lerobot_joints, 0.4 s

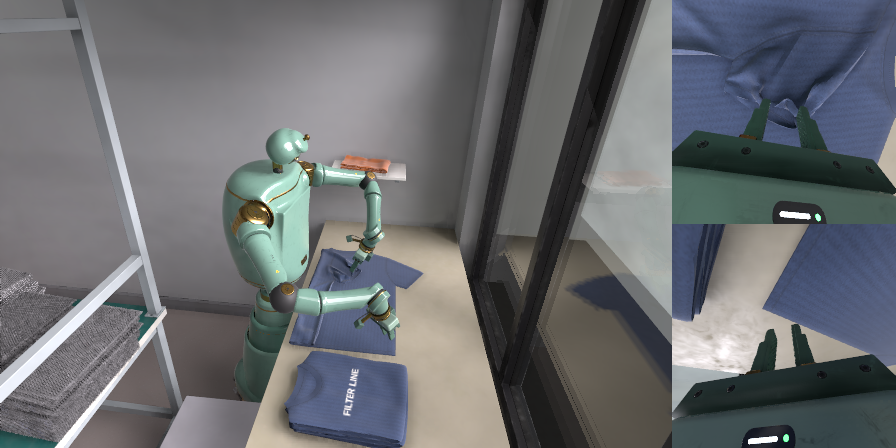R joints 65 45 -74 83 97 -73 1, 555 -236 885, 21 29 -94, -81 59 0, 22. L joints 86 36 -117 105 120 -86 85, 321 182 849, -40 5 -91, 12 99 0, 38. Torso joints 364. Base. Camera 686 -1300 1877, -26 84 -47, 96 30 1
{"right_j1.pos": 65.5, "right_j2.pos": 45.1, "right_j3.pos": -73.8, "right_j4.pos": 83.3, "right_j5.pos": 97.1, "right_j6.pos": -73.2, "right_j7.pos": 0.8, "right_grip.pos": 20, "left_j1.pos": 85.7, "left_j2.pos": 36.4, "left_j3.pos": -116.6, "left_j4.pos": 105.4, "left_j5.pos": 119.8, "left_j6.pos": -85.7, "left_j7.pos": 84.7, "left_grip.pos": 35, "t1.pos": 364.3, "forward.pos": 0.0, "left.pos": 0.0, "turn_left.pos": 0.0}

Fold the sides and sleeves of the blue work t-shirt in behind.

{"right_j1.pos": 65.5, "right_j2.pos": 45.1, "right_j3.pos": -73.8, "right_j4.pos": 83.2, "right_j5.pos": 97.1, "right_j6.pos": -73.2, "right_j7.pos": 0.8, "right_grip.pos": 20, "left_j1.pos": 90.2, "left_j2.pos": 33.6, "left_j3.pos": -115.7, "left_j4.pos": 98.9, "left_j5.pos": 129.9, "left_j6.pos": -96.1, "left_j7.pos": 74.9, "left_grip.pos": 28, "t1.pos": 364.3, "forward.pos": 0.1, "left.pos": -0.2, "turn_left.pos": 0.0}
